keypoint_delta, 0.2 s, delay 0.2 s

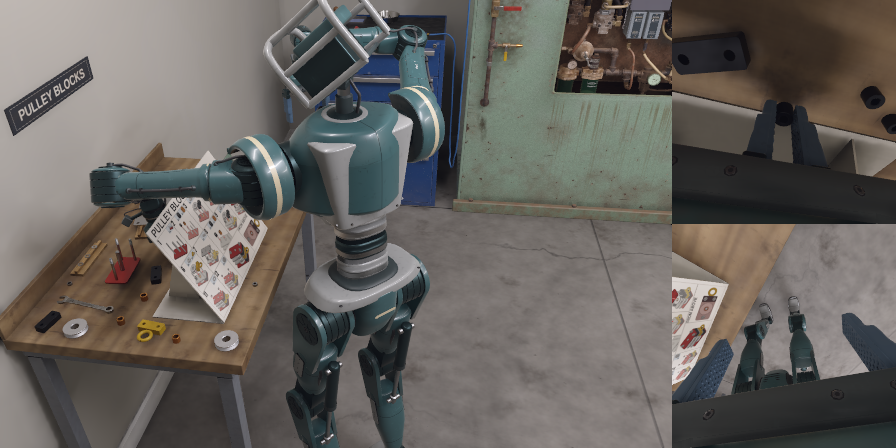R -105 692 1606, 0 100 0, 82 0 57, 110. L -497 1006 1384, 20 98 -2, 13 -1 99, 17. Base. Camera 1042, -2 56 83, 100 4 0

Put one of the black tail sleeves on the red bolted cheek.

R500500500 L452432466491500502506500516 B500500500
